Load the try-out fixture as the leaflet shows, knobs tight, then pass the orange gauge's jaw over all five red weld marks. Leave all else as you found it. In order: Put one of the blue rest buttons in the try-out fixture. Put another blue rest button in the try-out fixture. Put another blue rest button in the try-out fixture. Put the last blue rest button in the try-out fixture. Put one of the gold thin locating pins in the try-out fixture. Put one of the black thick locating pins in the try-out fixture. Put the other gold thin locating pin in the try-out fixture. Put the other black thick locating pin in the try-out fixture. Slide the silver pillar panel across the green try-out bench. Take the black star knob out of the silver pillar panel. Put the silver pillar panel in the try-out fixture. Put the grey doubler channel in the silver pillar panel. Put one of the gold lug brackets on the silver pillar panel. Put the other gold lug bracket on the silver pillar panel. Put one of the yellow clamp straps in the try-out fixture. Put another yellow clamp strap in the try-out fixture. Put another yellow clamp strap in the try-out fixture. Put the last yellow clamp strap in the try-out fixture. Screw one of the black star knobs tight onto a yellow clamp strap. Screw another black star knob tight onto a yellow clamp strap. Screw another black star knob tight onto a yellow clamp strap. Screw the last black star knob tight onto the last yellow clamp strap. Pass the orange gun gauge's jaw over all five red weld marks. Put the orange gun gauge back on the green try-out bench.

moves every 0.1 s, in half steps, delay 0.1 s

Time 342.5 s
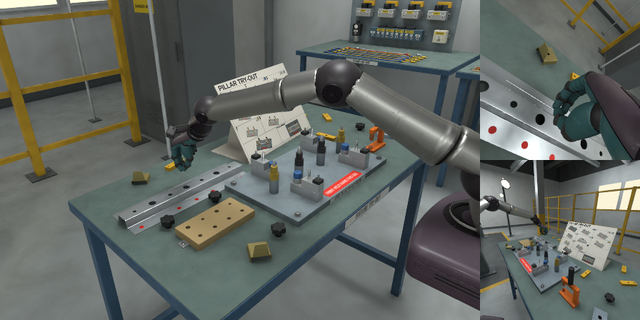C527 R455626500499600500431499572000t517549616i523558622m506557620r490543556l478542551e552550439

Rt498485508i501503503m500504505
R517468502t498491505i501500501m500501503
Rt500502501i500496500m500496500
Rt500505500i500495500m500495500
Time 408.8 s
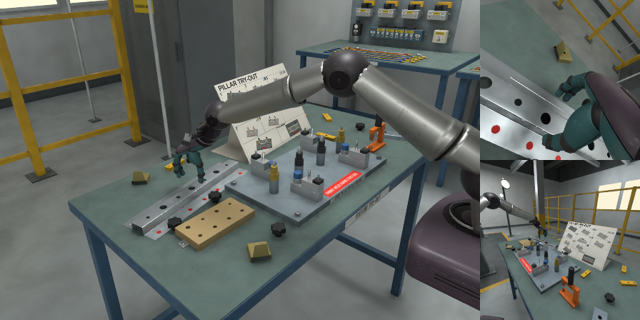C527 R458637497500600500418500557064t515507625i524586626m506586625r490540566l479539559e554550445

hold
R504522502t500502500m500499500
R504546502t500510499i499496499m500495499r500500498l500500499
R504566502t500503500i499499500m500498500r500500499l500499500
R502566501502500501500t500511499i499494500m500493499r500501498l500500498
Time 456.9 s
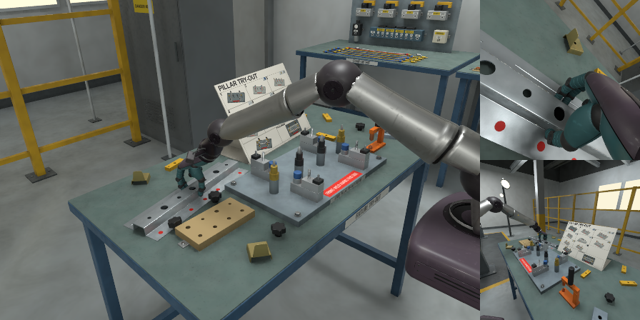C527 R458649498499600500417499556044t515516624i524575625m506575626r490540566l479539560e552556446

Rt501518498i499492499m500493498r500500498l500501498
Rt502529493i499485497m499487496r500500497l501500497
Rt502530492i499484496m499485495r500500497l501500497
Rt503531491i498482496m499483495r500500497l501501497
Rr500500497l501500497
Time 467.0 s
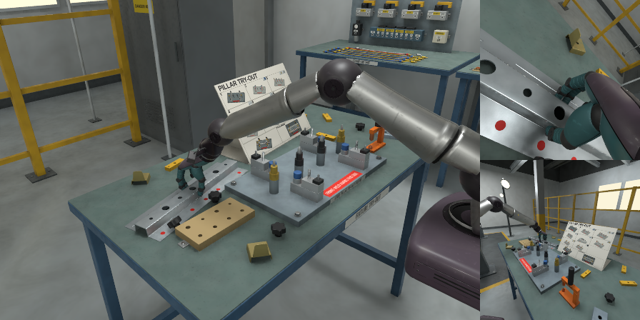C527 R459648497501600500415501553039t515520624i524574625m507574625r490541557l478541551e553554447

R508340502r499501499
R515334501t501518494i499490498m499490498l500501500
R518334505i499493499m499493499r500501499
R520358504t497485508i501504503m500503505r500498510l501498509
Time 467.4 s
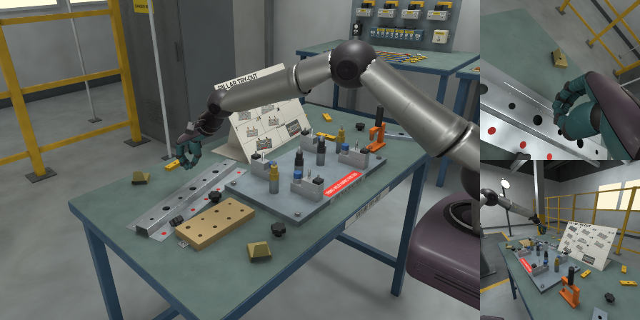C527 R460622497500600500416500553000t517550617i522558623m505556620r490542556l478542551e559543444

R517406502t498486508i501503503m501503505l501497509
Rt498491506i501501502m501502504
Rt500501502i501497501m500497501
Rt500506500i500495500m500495500
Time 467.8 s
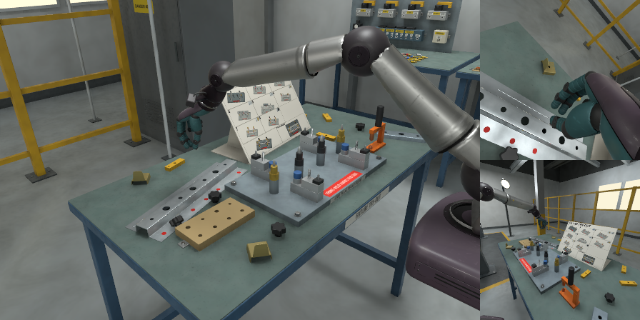C527 R461611498500600500415500553006t515538625i524560626m506558626r490540566l479539560e562539444

R503498499t500502500i500499500m500499500
R501518498t500483500i500512500m500514500
R498546499t500473500i500521500m500527500
R495586497500498500500t500472500i500525500
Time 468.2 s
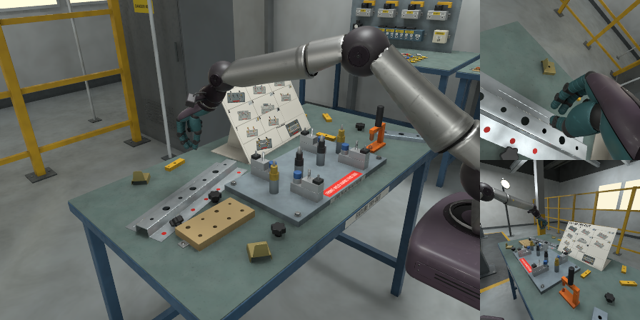C527 R461613498500600500415500553028t515526625i524569626m506570626r490540566l479539560e562540444

R491618495t500481499m500516499
R491624495i500509499
R491614495499498502500m500504500
R495580497i500501500
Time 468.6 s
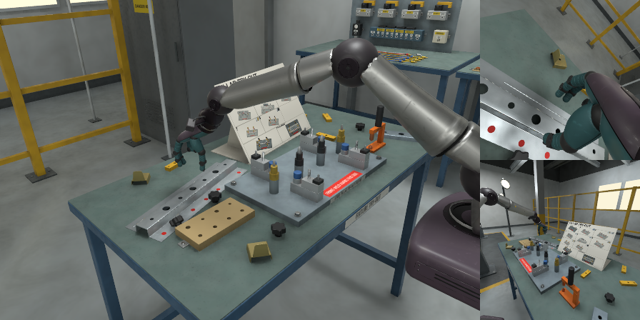C527 R459631497500600500415500553063t515508624i524586625m506586625r490540566l479539560e557547446

hold
hold
R503504499
hold
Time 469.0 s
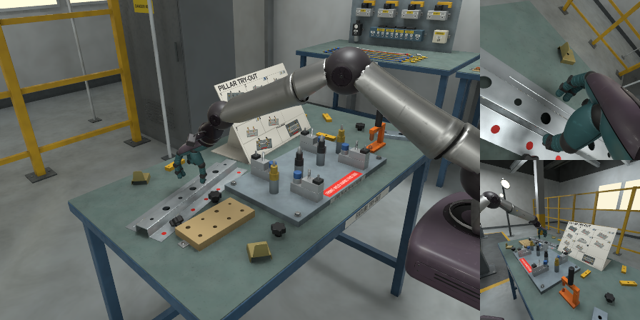C527 R459637497500600500415500552064t515507624i524586625m506586625r490540566l479539560e556549447

hold
R503522499t500503500i500498500m500498500
R503546499t500504500r500500499
R503566499501500498500t501511500i500495500m500495499r500501498l500500498
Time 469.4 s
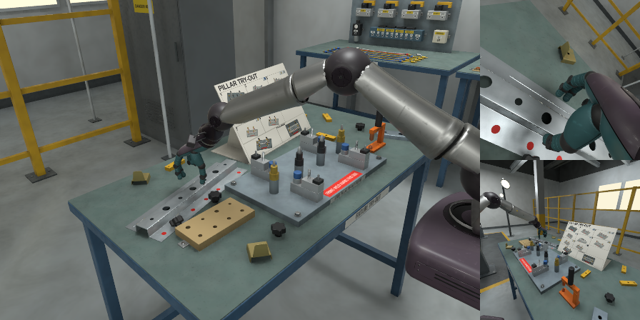C527 R459640497500600500415500552060t515510624i524585625m506585625r490540566l479539560e555551447

R502568501t500503500i500498500m500498500r500501500l500500499
R502550501t500512499i499493500m500493499r500500499l500500499
R504530500t499503500i500495500m500495500r500500501l500500501
R504512500t500503500i500495500m500495500
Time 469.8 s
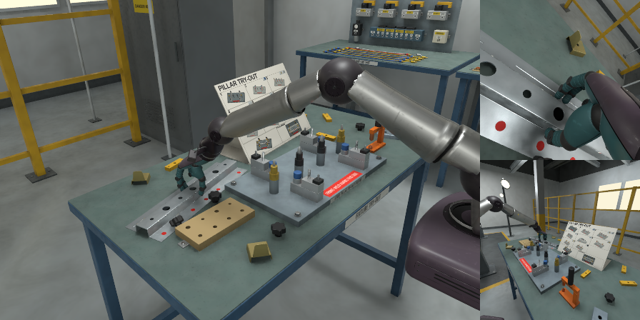C527 R459649497501600500415500552045t515518624i523578626m506578625r490540565l478539559e553555448

Rt500497500i500495500m500496501
Ri500495500m500496501
Rt500506499i500497499m500498499
Rt501520496i499492498m500493497r500500497l501501498
Rt502530493i499486497m500488496
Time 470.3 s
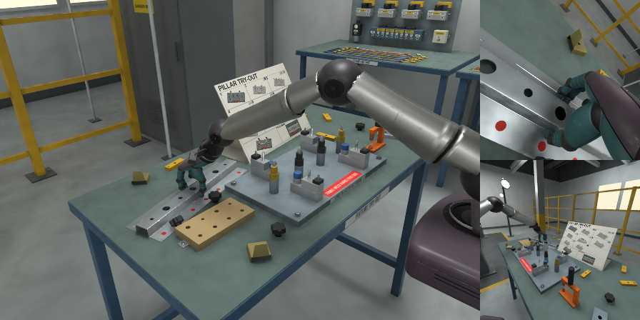C527 R459650497500600500415500552043t515518624i524575625m506576625r490541566l478539560e552556448

Rt503530492i499484497m499486496r500500497l501501497
Rt503530492i498483497m499485496r500500497
Rm499484496l500500498
Rr500500497l500500498
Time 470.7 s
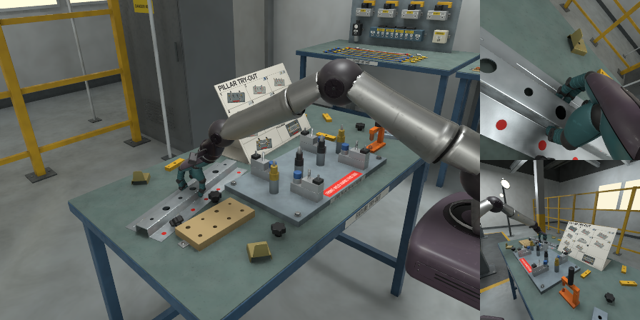C527 R459650497500600500415500552040t515520624i523575625m506575625r490541562l479540556e552556448

Rt503530491i499483496l500500498
Rm500485495r500501497l500501498
hold
R501498503r500501497l500501498
R495498504
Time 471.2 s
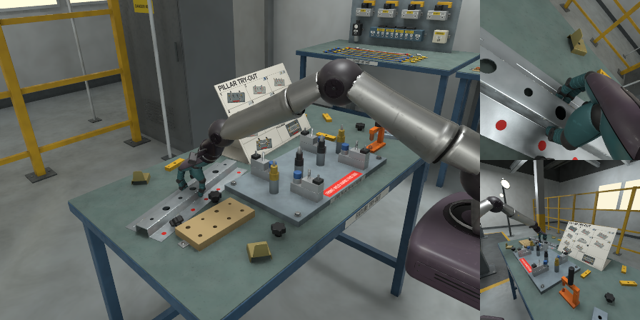C527 R459650497500600500415500552040t515520624i524575625m506575625r490541558l478541553e552556448

R489498508
R484498512t503531491m499486496r500501499l500500499
R478496515
R474496518t503533490i498486497m499488496r500501499
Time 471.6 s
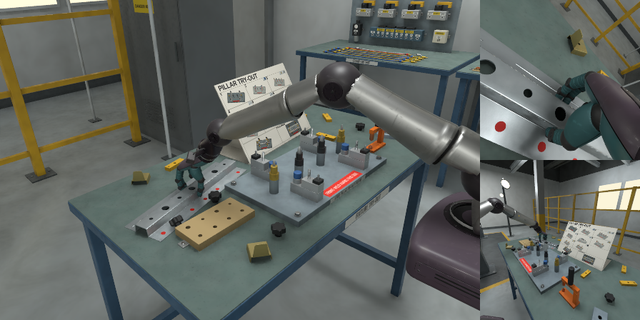C527 R457650498501600500415501552040t515518624i524573625m506574625r490542556l478541551e551558448

R474496518
R475496516
R481496514
R485496510
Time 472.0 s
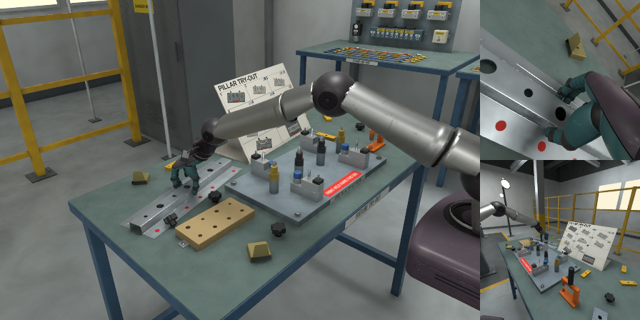C527 R453650501501600500415501552040t515519624i523574625m506574625r490543556l478541551e550564450

hold
hold
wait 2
R502494501
hold
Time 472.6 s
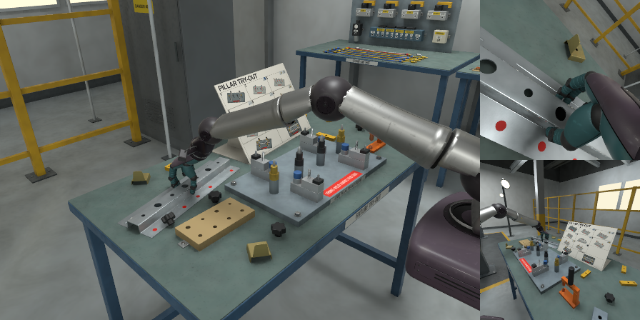C527 R452650501501600500415501552040t515519624i523574625m506574625r490543556l478541551e549565450

hold
R502492501
hold
hold
hold
R502490501
hold
R502488501
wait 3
R503488499t502532490i499484496m500487496
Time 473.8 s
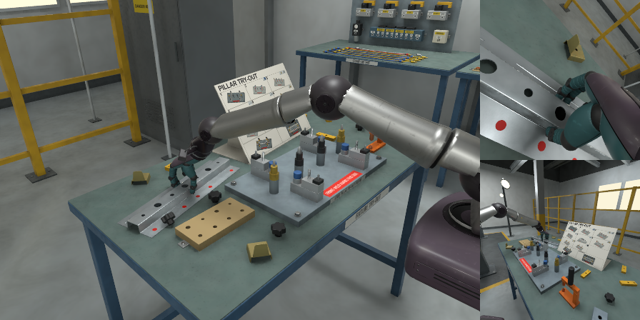C527 R452649501501600500415501552040t515519624i523574625m506574625r490543556l478541551e550564450

hold
R503486499
hold
hold
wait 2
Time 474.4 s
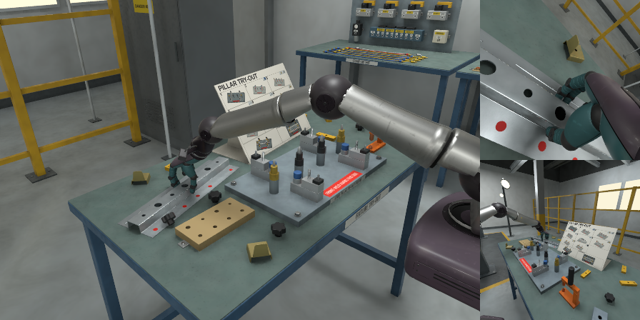C527 R452649501501600500415500552040t514519624i524574625m506575625r490543556l478541551e550564450

hold
R503488499
hold
R503486499
hold
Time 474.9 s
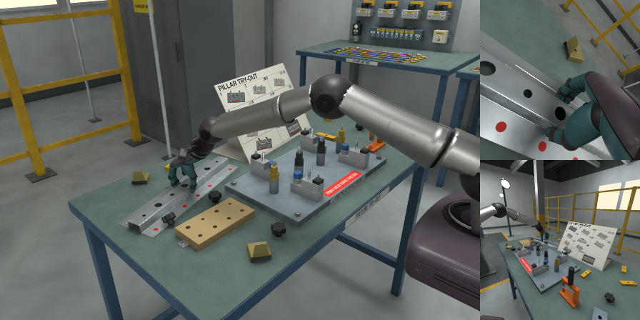C527 R452649501501600500415500552040t514519624i524574625m506575625r490543556l478541551e550564450

hold
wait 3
R504492500
R504496500
R504498500
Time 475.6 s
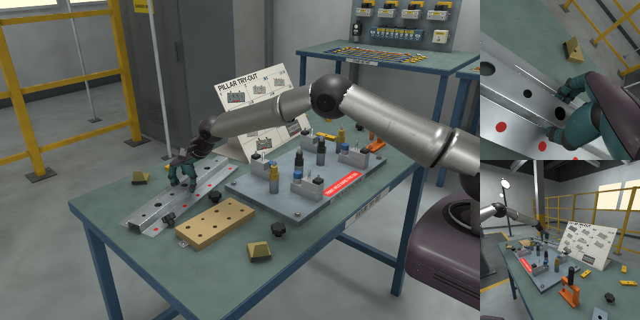C527 R452649501500600500415500552040t514519624i524574625m506575625r490543556l478541551e550564450

R503500499
R503498499
hold
R503500499
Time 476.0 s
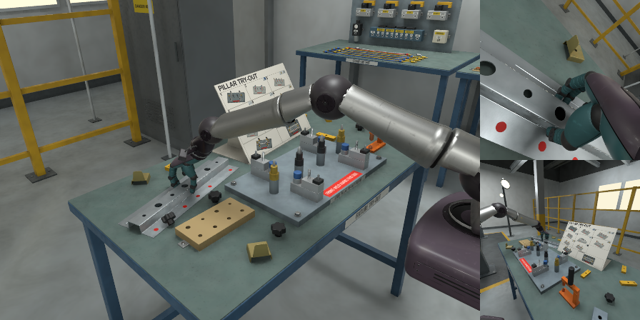C527 R452649501500600500415500552040t514519624i524574625m506574625r490543556l478541551e550564450

Rt504531491
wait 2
R503496499t502517497i499492499m500493499
R504490497t499500500i500500501m500500501
R505474496499498502500t500498500i500502500m500502500
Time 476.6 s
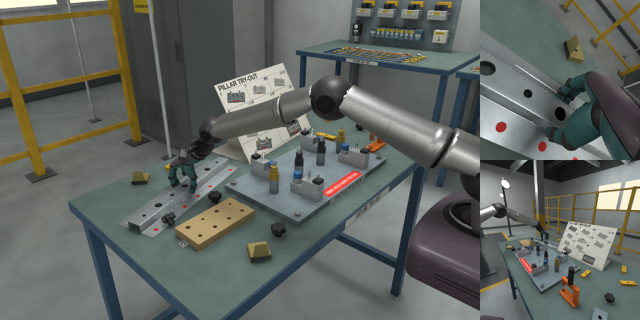C527 R452649501500600500415500552042t514518624i524575626m506575626r490543556l478541551e549565450

R505456491499496502500t500496500i500504500m500504500
R506442476496488503500t501490499i500510499m500510499r500499502l500500501
R507442458495478502500t501491500m500508500r500498506l501499504
R509446434491466504500t501495500i500505500r500499505l500499503
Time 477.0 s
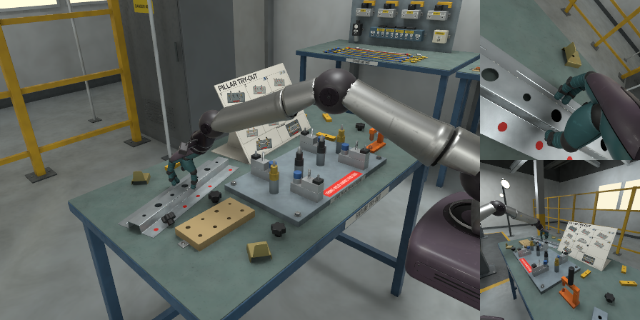C527 R452642498499600499412500548059t515510624i524584625m506584625r490541558l478541553e552559450

R510454412488454505500t500502500i500498500m500498500r500499503l501498505
R512462388484442505500t500503500r500500502l500500503
R512468367482432504500r500500502l500500503
R511476351477424504500r500500502l500500502
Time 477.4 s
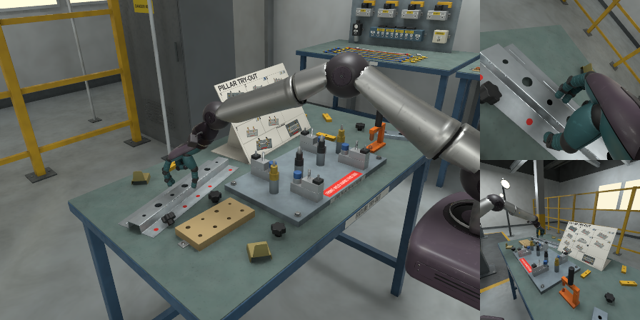C527 R453636483499600492402501522056t515511624i524582625m506582626r490541562l478540557e559552455

R510482341476420503500r500500502
R510486337475416500500r500500502
R508488336474416497500r500500502l501500501
R509490338474416493500
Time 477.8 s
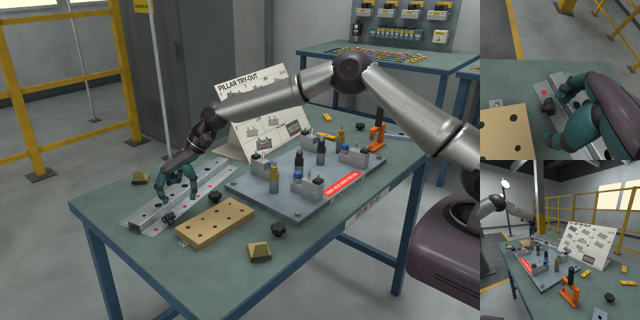C527 R454634457505598480402501478056t515511624i524582625m506582626r490541565l478540559e561555459

R509490343477420492500
R508492365480430491500r500500501
R509494393486446492500
R507496433489466494500
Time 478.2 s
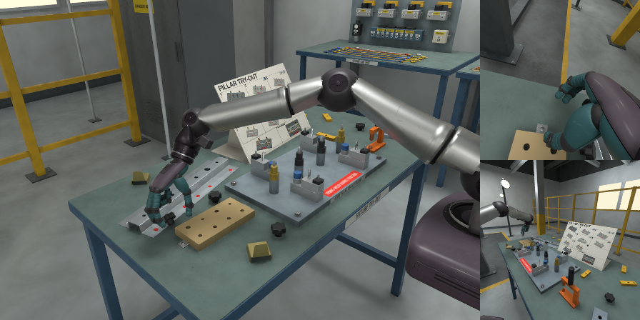C527 R456632434518595474419500442056t515511624i524582625m506582626r490541566l479540559e553565455

hold
hold
hold
hold
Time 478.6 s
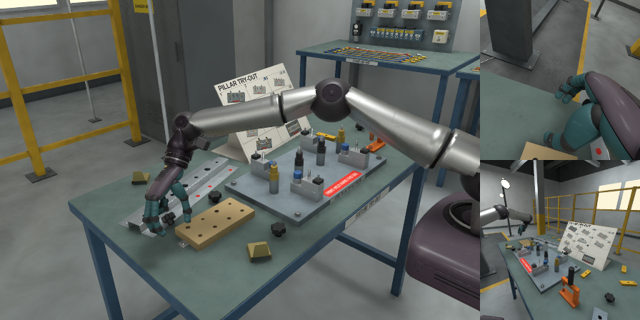C527 R456632430522594474423500436056t515511624i524582625m506582626r490541566l479540559e550567453

hold
hold
B504498500
B514494500
B528487500
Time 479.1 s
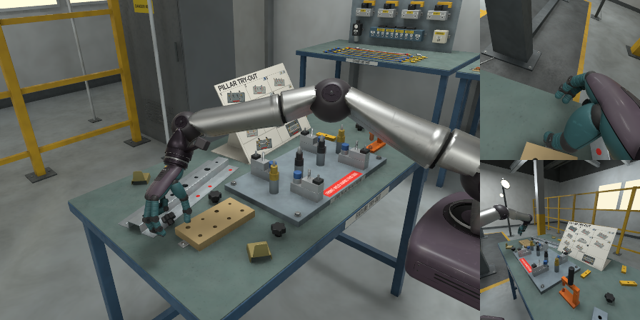C527 R456632432522594474423500436056t515511624i524582625m506582626r490541566l479540559e550567455

R502500505500500500500 B541481499
B550477499
B553477499
B549478500
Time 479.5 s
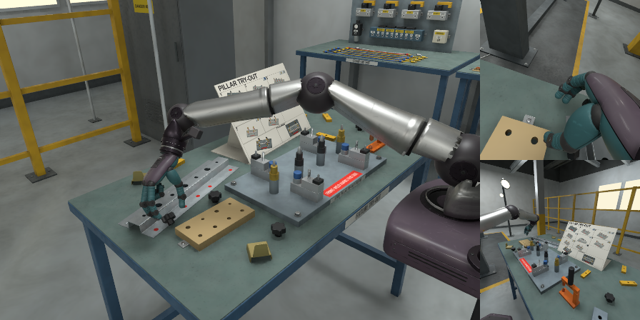C527 R448632453522594474423500436056t515511624i524582625m506582626r490541566l479540559e542567475

B540482500
B528488500
R505496496 B513495500
hold
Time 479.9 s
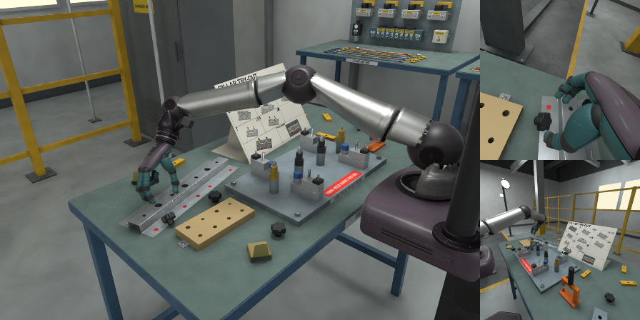C527 R443632466522594473423500436056t515511624i524582625m506582626r490541566l479540559e538567488

hold
hold
hold
hold
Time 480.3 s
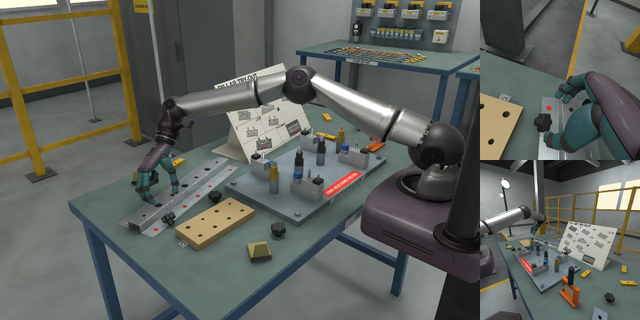C527 R444632465522594474423500436056t515511624i524582625m506582626r490541566l479540559e538567488

hold
hold
R504508497
R505522496
R506542494
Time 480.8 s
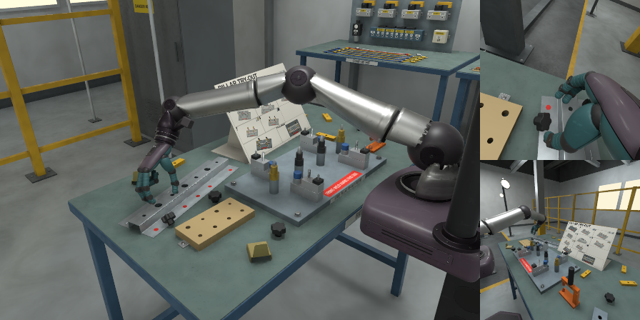C527 R444633465522594474423500436056t515511624i524582625m506582626r490541566l479540559e537568488

R509554491498500499500
R510558490
R511554488
R510542490
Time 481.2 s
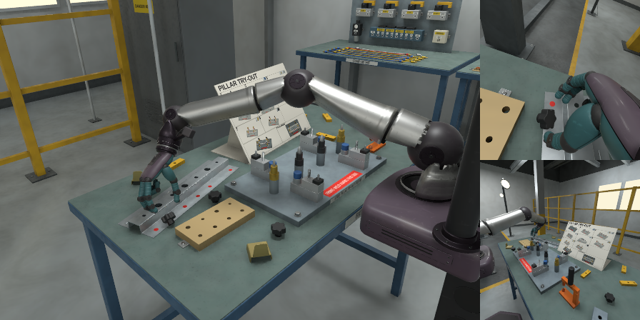C527 R444641463522594473423500436056t515511624i524582625m506582626r490541566l479540559e537571489

R509532491t500505500i500495500m500495500
R507520495
Rt500505500i500495500m500495500
R505504498t500504500i500495500m500495500
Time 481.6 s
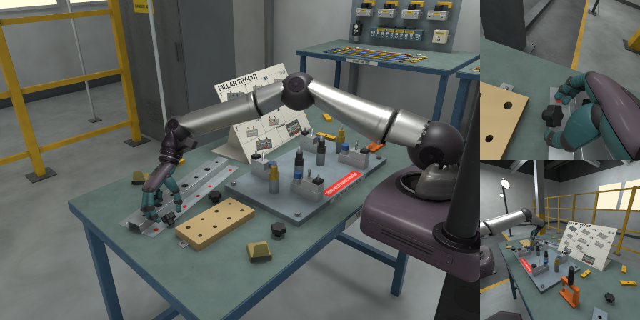C527 R445646462523594473423500436047t515515624i524578625m506578626r490541566l479540559e537572489

Rt500504500i500495500m500495500
Rt500504500i500495500m500495500
R502498501t500504500i500495500m500495500
Rt500504500i500495500m500495500
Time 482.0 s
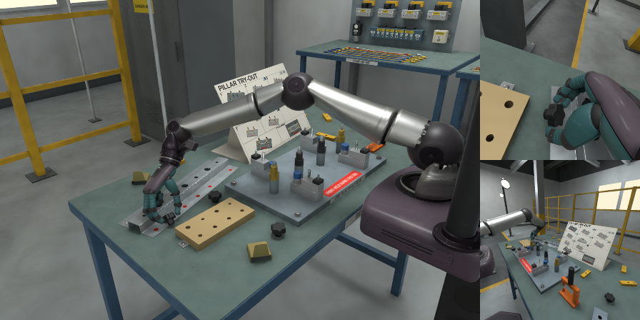C527 R446647462522594473423500436037t515520624i524571625m506572626r490541566l479540559e537572490

Rt500504500i500495500m500494500
Rt500499500i500498500m500500499
Rt501510498i499496499m500495498r500500499l500500499
Rt502522495i499492498m500490496r500500497l500500497
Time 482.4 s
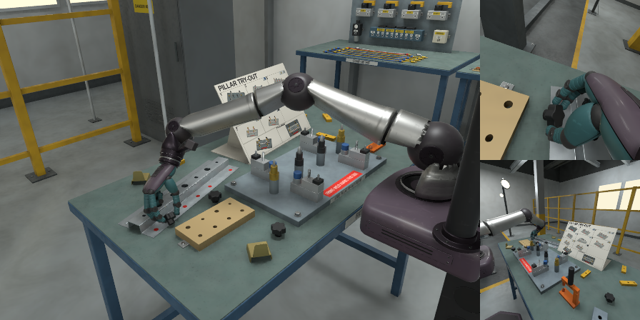C527 R445647462522594473423500436034t515520624i524568625m506569626r490541566l479540559e537572489

Rt502530491i498488496m500486495
Rt501520495i499491498m500490497r500500497l501500497
Rt501518496i499492498r500500497l501501498
Rl501501498
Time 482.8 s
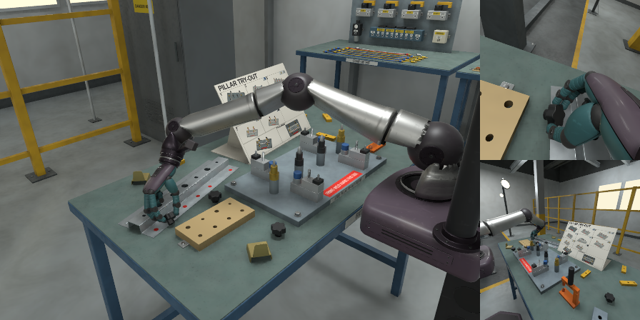C527 R445647462523594473423500436030t515523624i524567625m507568625r490541562l479540556e537572489

Rt501518495r500500497l500500498
hold
Rr500500497l500500498
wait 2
Rr499501499l500501499
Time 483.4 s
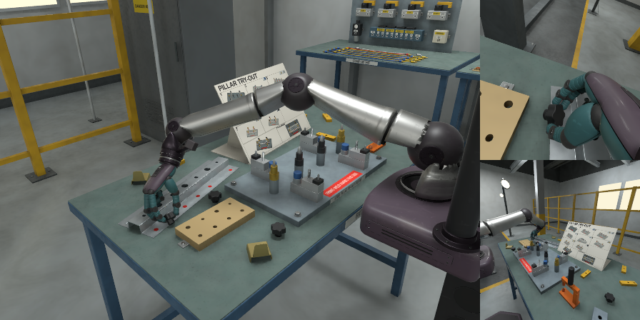C527 R445647462523594473423500436030t515523624i524567625m507568625r491540558l479540552e537572489

Re505514512
Re507524520
Rr500501499l500501499e509530525
R503496499e510530524
R504480493502502501500e511506517
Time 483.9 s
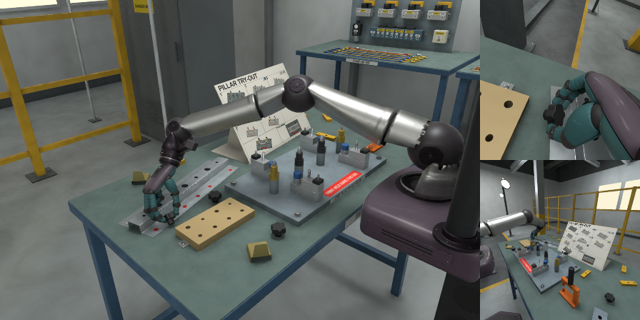C527 R445647462523594473423500436030t515523624i524567625m507568625r490542557l478542551e538576493

R504458484505504503500
R506442455512506507500
R508438427521510512500
R511446392530516516500
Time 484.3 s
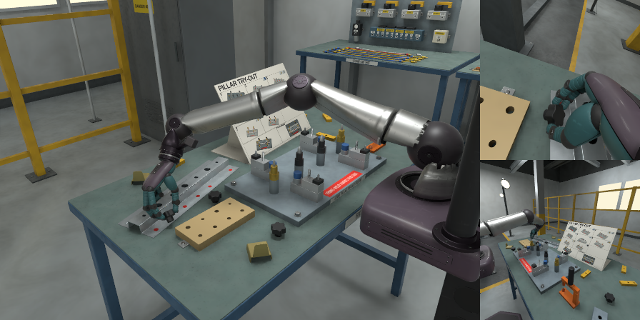C527 R445641459520595476422501438030t515523624i524567625m507568625r490542556l478542551e541568493

R515456369537520520500
R522466361541522520500
R530472363541520520500t502521494i498491497m499489496r500501499
R543474375540520522500t502524493i498489497m499488495
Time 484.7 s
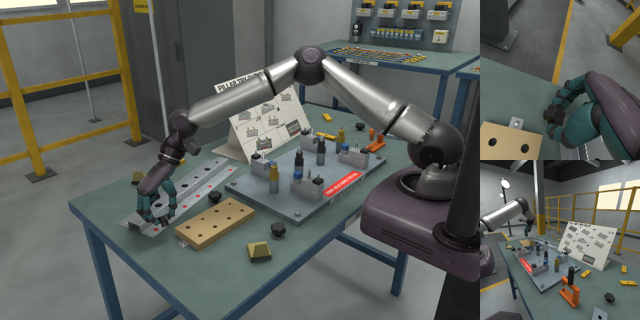C527 R447635439509599494415505447030t515523624i524567625m507568625r490542556l478542551e543547479

R555474387540520522500t503527492i498488497m499487495
R571474400540520522500i499488496
R581474410539520521500t502526492e571406300
R594474421539520521500e585426312
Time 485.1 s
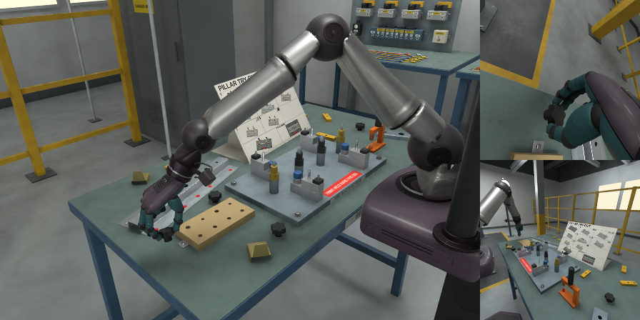C527 R455632422499599516410506457029t515523624i524567625m505568625r490543556l478542551e551528449

R603478429537520520500e591444331
R601492437535520519500e587466347
R594508445531518519500
R580532455526514514500
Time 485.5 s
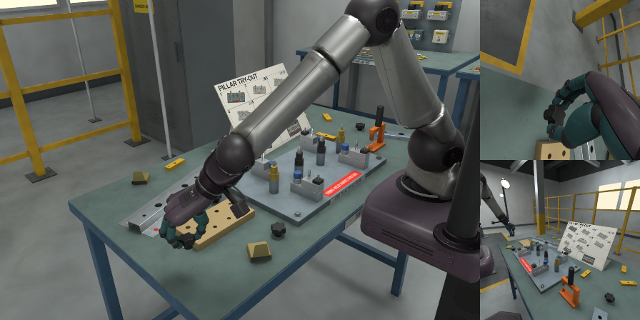C527 R470630412491593535405503468029t515523624i524566625m506568625r490543556l478542551e565521424

R565552465523512513500
R546568475516508509500t502524493i498490497m500488496e504536409
R529574484511506506500t502518495i498493498m500491497e490542424
R516558493e485534448
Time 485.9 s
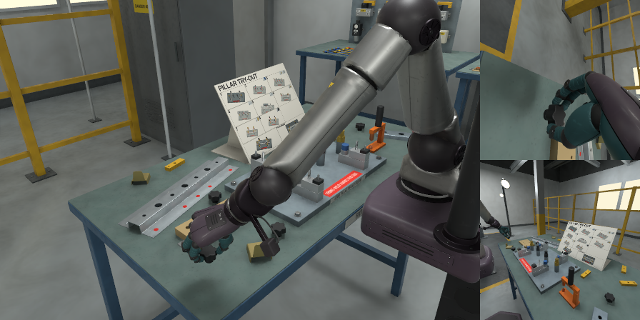C527 R480638407488588546403500474029t515523624i524567625m506568625r490543556l478542551e568525409

R508536498e489522471
R504514500502500501500e495510488
hold
hold
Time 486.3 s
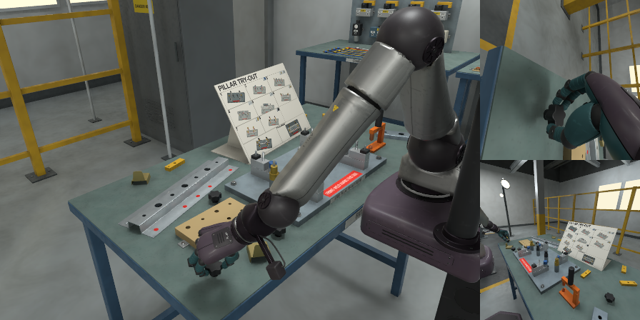C527 R481644406487587547403500475030t515523624i523567625m506568625r490543556l478542551e567528405

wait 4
R500500500
hold
hold
hold
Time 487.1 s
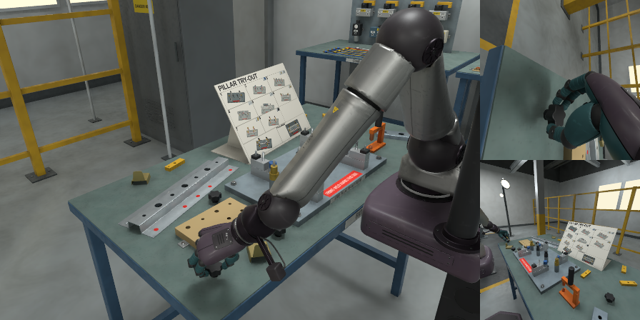C527 R481644406487587548403500475030t515523624i523567625m506568625r490543556l478542551e567528405

R504500502490500497500
R504502505484500496500
R504508505484500496500
R505512503t500518495
R504516502
